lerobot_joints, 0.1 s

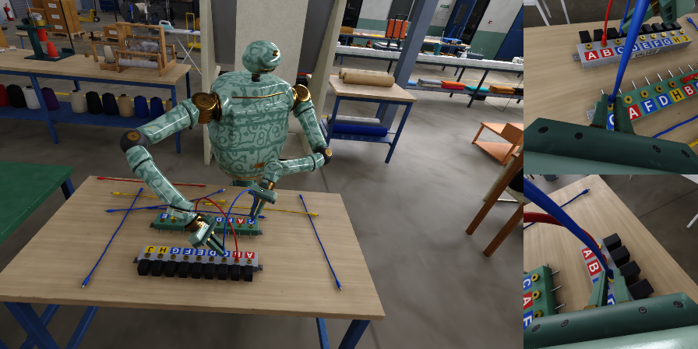R joints 66 73 -92 96 120 -27 -40, 492 -343 88, 49 50 -72, 71 -71 -1, 12. L joints 54 8 -86 101 45 -69 55, 388 -156 93, 36 -58 -73, -86 -51 -2, 12. Torso joints 404. Base. Camera 1107 -604 870, -70 45 -56, 49 87 9
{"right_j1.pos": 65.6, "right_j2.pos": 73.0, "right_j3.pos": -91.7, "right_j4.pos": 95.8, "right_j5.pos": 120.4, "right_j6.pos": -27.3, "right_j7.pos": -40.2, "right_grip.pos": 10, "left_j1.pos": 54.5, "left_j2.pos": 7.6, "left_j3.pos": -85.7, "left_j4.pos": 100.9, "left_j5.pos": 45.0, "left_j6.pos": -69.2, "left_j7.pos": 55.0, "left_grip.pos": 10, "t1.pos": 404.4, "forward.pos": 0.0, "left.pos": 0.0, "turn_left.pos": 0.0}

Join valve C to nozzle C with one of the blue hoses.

{"right_j1.pos": 65.4, "right_j2.pos": 72.6, "right_j3.pos": -91.8, "right_j4.pos": 95.7, "right_j5.pos": 120.0, "right_j6.pos": -26.9, "right_j7.pos": -40.0, "right_grip.pos": 0, "left_j1.pos": 53.9, "left_j2.pos": 7.6, "left_j3.pos": -86.0, "left_j4.pos": 100.5, "left_j5.pos": 44.3, "left_j6.pos": -68.8, "left_j7.pos": 54.9, "left_grip.pos": 0, "t1.pos": 404.4, "forward.pos": 0.0, "left.pos": 0.0, "turn_left.pos": 0.0}
